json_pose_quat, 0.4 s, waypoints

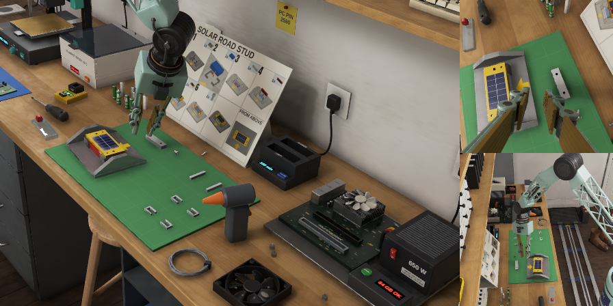R 645 -302 96, -2 40 -92, 88 -43 -20, 30. Base. Camera -215 -1616 977, 57 63 -52, 76 -65 5
{"arm": {"position": [0.645, -0.302, 0.096], "rotation": [0.177, -0.839, -0.504, -0.097], "gripper": 0.030}, "base": [0.000, 0.000, 0.000]}

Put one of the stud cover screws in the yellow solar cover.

{"arm": {"position": [0.728, -0.350, 0.097], "rotation": [0.089, -0.942, -0.324, -0.027], "gripper": 0.020}}
